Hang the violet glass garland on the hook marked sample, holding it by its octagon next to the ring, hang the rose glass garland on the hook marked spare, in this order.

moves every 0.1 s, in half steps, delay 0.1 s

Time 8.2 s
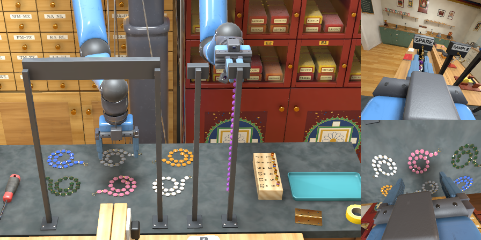C535 R453775604500600500400500492094e430729680 L534690576503500400400500497014e527735700

L498486514
L499480517
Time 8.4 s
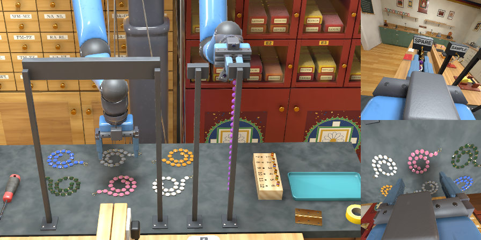C535 R453775604500600500400500492094e430729680 L534689577502500400400500498014e527735701

L500474515
L501474513
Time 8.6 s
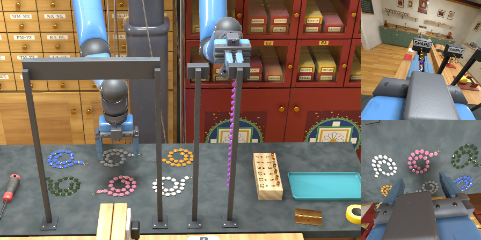C535 R453775604500600500400500492094e430729680 L533686579502500400400500498014e527735701

L500480515
L497486518
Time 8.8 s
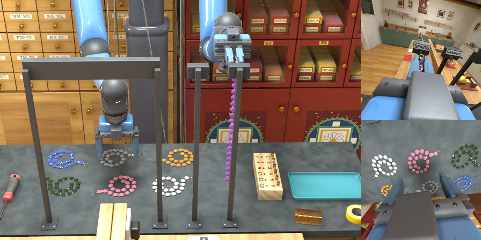C535 R453775604500600500400500492094e430729680 L534684580502500400400500498014e527735700

L481492516
L463496511
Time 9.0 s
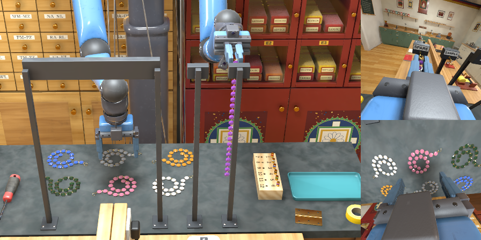C535 R453775604500600500400500492094e430729680 L533683582503500400400500497014e527735701

L455500505
L454500502
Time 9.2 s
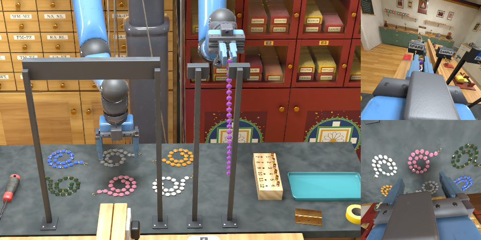C535 R453775604500600500400500492094e430729680 L528682583503500400400500497014e525736701

L454500502
L454498501
